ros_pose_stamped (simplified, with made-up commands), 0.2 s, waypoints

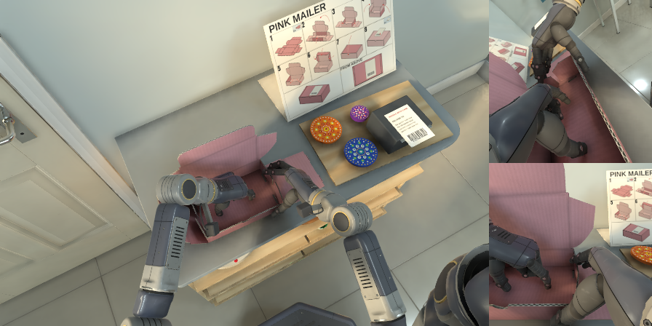R 477 -104 46, 36 57 -74, 92 -34 19, 96, tips 15 -13 122, 22 101 126, 4 108 125, -13 107 122, -28 103 103. L 500 -8 16, 1 0 -100, -1 100 0, 53, tips 15 0 124, 16 -93 125, 6 -44 73, -10 -40 65, -22 -40 59. Base. Camera 166 83 915, 43 -17 -89, -46 -88 -6
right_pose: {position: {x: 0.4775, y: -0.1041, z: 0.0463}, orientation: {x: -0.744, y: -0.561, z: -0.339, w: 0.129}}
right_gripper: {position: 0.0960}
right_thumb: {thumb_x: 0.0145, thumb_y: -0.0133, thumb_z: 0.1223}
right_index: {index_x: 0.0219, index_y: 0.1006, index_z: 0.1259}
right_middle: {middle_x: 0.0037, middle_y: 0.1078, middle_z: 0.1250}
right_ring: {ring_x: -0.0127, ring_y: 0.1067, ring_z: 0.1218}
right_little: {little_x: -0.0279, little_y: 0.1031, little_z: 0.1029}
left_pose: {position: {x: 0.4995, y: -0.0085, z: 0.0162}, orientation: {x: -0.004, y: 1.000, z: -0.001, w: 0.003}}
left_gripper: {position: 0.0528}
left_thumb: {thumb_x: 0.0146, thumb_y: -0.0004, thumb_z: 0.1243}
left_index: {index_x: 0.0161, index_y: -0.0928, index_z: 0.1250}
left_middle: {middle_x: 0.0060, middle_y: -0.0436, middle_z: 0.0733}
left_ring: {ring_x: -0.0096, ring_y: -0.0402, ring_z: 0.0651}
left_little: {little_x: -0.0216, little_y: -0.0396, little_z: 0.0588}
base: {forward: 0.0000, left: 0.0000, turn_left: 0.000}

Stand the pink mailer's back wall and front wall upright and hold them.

right_pose: {position: {x: 0.4858, y: -0.0911, z: 0.0463}, orientation: {x: -0.798, y: -0.489, z: -0.337, w: 0.102}}
right_gripper: {position: 0.0905}
right_thumb: {thumb_x: 0.0164, thumb_y: -0.0097, thumb_z: 0.1240}
right_index: {index_x: 0.0174, index_y: 0.1106, index_z: 0.1225}
right_middle: {middle_x: 0.0075, middle_y: 0.0956, middle_z: 0.1271}
right_ring: {ring_x: -0.0124, ring_y: 0.1060, ring_z: 0.1217}
right_little: {little_x: -0.0281, little_y: 0.1048, little_z: 0.1028}
left_pose: {position: {x: 0.4998, y: -0.0055, z: -0.0002}, orientation: {x: -0.003, y: 1.000, z: -0.002, w: 0.000}}
left_gripper: {position: 0.0493}
left_thumb: {thumb_x: 0.0149, thumb_y: -0.0043, thumb_z: 0.1248}
left_index: {index_x: 0.0147, index_y: -0.0903, index_z: 0.1256}
left_middle: {middle_x: 0.0060, middle_y: -0.0436, middle_z: 0.0725}
left_ring: {ring_x: -0.0096, ring_y: -0.0402, ring_z: 0.0643}
left_little: {little_x: -0.0213, little_y: -0.0396, little_z: 0.0584}
base: {forward: 0.0008, left: 0.0003, turn_left: 0.000}
